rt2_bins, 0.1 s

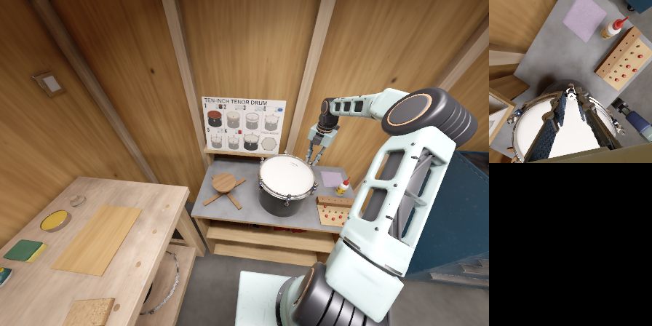R 614 -128 239, 0 0 -100, -62 -78 0, 23. Base. Camera 1 143 808, 70 7 -71, 11 -99 0

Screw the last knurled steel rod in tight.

0 128 128 128 128 128 132 241 128 128 128
